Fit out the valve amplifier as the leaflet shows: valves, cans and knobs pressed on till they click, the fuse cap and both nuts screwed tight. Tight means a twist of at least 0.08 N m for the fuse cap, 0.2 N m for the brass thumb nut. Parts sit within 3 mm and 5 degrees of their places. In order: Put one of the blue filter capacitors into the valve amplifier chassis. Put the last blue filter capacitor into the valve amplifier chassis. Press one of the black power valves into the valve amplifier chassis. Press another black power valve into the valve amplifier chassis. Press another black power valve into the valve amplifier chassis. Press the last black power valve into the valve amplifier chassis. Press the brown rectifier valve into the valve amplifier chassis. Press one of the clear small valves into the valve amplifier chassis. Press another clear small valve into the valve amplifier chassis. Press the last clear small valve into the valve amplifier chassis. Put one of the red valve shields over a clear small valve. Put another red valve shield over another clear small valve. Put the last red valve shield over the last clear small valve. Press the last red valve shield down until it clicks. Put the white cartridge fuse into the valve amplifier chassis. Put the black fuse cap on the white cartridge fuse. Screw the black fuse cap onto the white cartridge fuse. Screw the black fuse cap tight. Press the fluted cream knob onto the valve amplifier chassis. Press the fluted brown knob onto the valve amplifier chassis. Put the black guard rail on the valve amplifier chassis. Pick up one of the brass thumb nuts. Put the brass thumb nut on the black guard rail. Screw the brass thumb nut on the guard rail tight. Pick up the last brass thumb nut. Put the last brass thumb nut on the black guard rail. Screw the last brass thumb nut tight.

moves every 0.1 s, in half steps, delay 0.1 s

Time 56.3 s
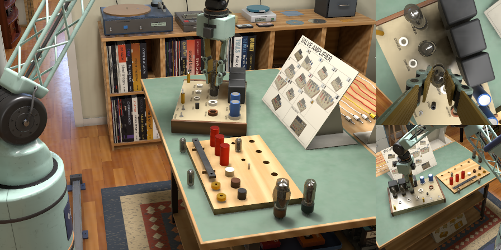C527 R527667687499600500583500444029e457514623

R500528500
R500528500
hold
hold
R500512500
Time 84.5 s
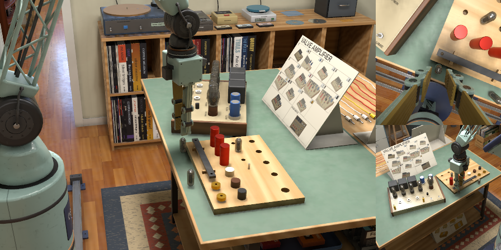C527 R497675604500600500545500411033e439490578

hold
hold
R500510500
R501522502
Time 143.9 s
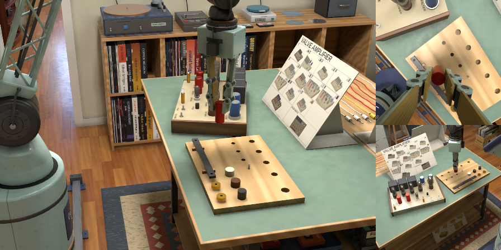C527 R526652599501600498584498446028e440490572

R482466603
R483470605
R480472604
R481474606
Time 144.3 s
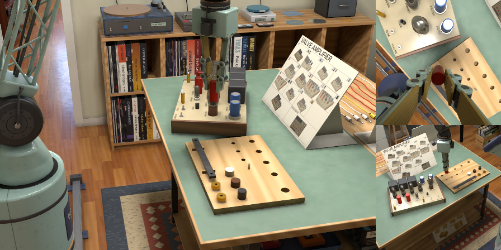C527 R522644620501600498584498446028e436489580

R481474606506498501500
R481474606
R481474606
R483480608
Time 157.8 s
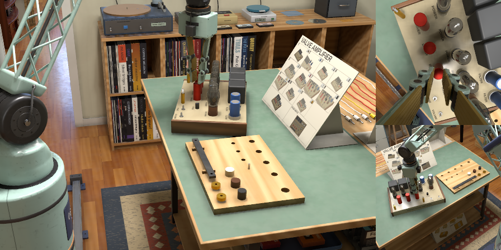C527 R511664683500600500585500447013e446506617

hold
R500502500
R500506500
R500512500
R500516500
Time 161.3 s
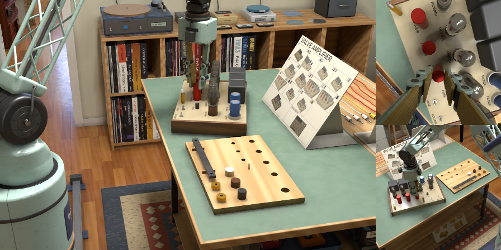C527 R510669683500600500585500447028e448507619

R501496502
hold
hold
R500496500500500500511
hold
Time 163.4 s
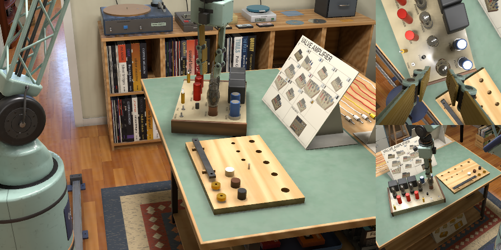C527 R523645646500600502585501447039e442494591

R534516396497500499478
R534516396
R535516393
R535518393
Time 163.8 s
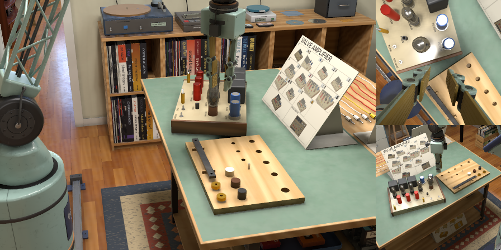C527 R529648626499600502585502448035e444493584

R536518395
R534520396
R534522396
R532526397
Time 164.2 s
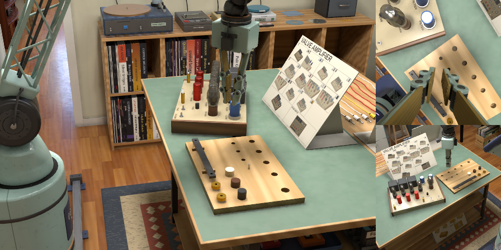C527 R537653601499600502585502448017e450494573

R532532397
R533542401
R530556408
R527570417
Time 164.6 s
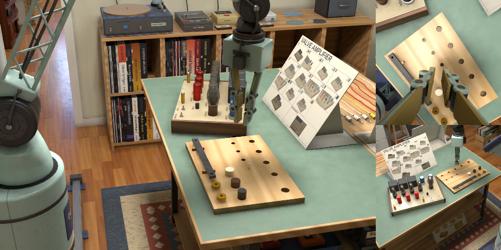C527 R543660582499600502585502448017e456496567

R520576436
R514578460495498496500
R506566479
R502546492
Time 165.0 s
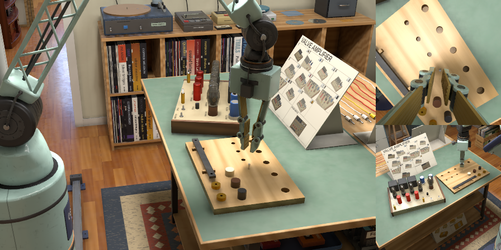C527 R547675571499600502586502448017e468503561

R501526497
hold
hold
hold
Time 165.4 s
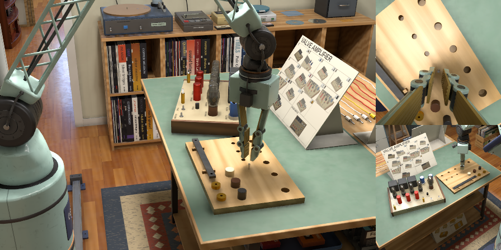C527 R547680570500600500586500448017e472505562

R501512502
R501524502
R501534502
R500532500
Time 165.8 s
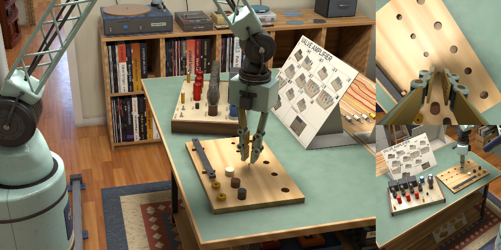C527 R547684570500600500586500448017e475507563

R502526499
R500518500
R500510500
hold
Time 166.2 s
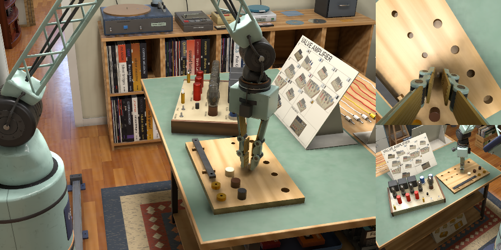C527 R548689570500600500586500448017e478509563

hold
R500500500500500500483
hold
hold
hold
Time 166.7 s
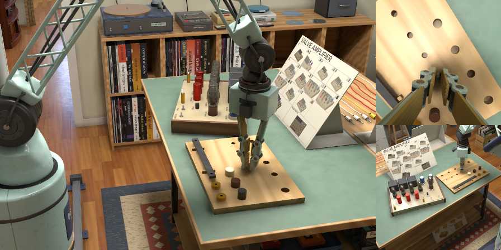C527 R548689570500600500586500448007e478509563

hold
hold
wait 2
R500490500
R500476500
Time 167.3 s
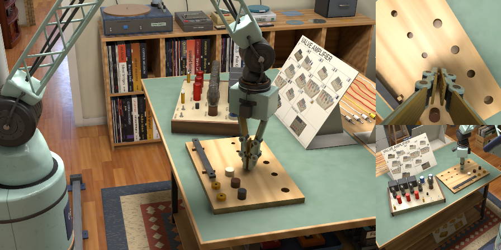C527 R547689570500600500586500448005e478509563

R498452501
R498432504
R492416520
R484414542
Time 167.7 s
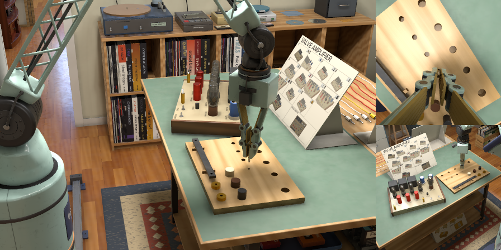C527 R547675572501600500586499448005e467502563

R475422564
R468434579
R465448588
R464454594
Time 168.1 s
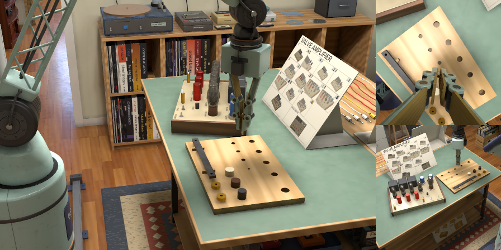C527 R541660587501600499585498448005e454496569

R463460596502500503500
R461464598
R460468599
R458468600
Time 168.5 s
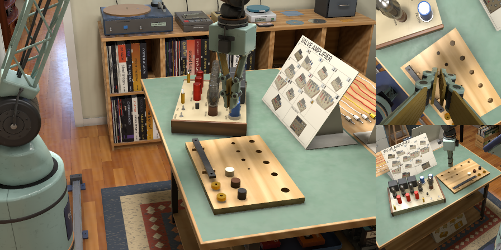C527 R534652605501600498585498448005e447493575

R461470600
R461470600
R461472600
R459474601
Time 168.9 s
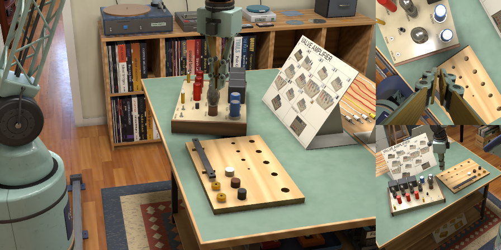C527 R525645626501600498585498448005e440492582

R459484601
R459496601
R461520600
R464540594
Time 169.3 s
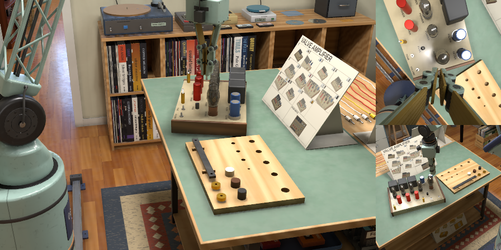C527 R516643650501600498585498448005e437493593

R470568575
R478586553
R488590532
R494580516
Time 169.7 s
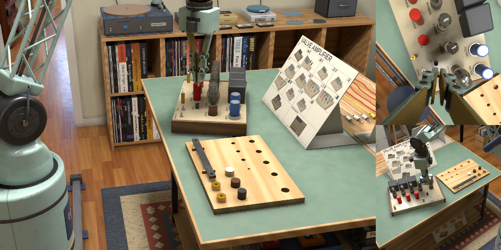C527 R511660662500600498585499448005e443499605

R497558507
R499536503
R500516500
hold
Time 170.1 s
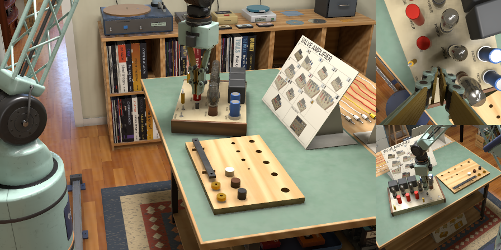C527 R511668663500600500585500448005e446502608

hold
hold
R500508500
R500516500
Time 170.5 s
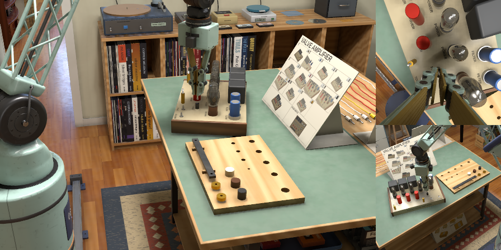C527 R511669663500600500585500448005e447502608

R500522500
R500522500
R500520500
R500518500
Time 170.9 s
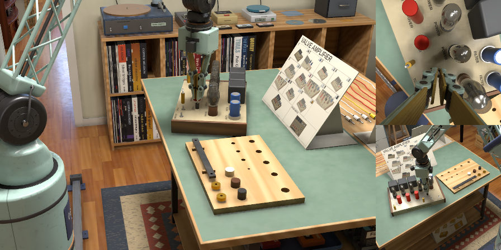C527 R511673663500600500585500448005e449504610

R500516500
R500516500
R500514500
R500512500
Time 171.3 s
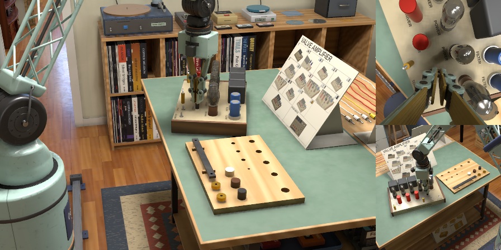C527 R511677663500600500585500448005e450505611

hold
hold
R500502500
hold
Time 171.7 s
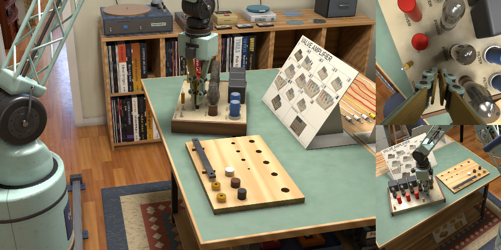C527 R511677663500600500585500448005e451505612

R500502500500502500510
R500502500500502500509
R500502500500500500500
hold
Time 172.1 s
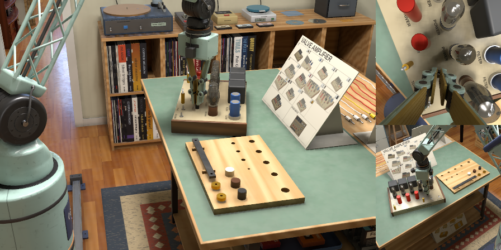C527 R511677663500600500585500448015e451505612

R500500500
R500492500
R500478500
R500454500
